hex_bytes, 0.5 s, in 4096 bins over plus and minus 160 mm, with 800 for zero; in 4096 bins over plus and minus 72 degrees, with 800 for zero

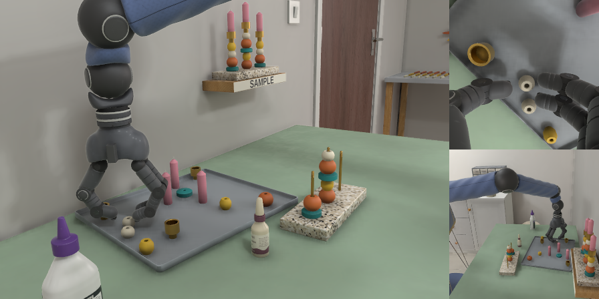R -199 317 684, 1 100 0, 100 -1 3, 30, tips 0 -27 159, 15 26 161, -15 25 160. Base. Camera 343, -1 27 96, 100 4 0

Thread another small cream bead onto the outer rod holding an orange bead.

7FE8038C4800800800CD3800800800800800800800800800800800800
